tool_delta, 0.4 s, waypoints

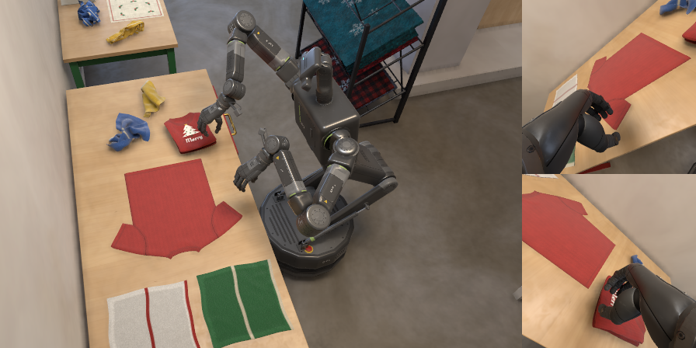R -124 1459 1367, 0 100 0, -93 0 -36, 28, tips 15 25 125, 21 68 125, 4 69 125, -12 69 122, -28 71 109. L 30 1459 1111, 0 100 0, 93 0 36, 36, tips 15 -21 124, 21 -73 125, 4 -73 125, -12 -73 122, -27 -75 109. Base. Camera 2383, 5 78 62, 100 -6 0

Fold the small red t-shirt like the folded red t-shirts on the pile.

R500501500500500500499t500500500i500499500m500500500r500499500l500500500 L499499500500500500501t500500500i500500500m500499500r500500500l500500500 B555563468
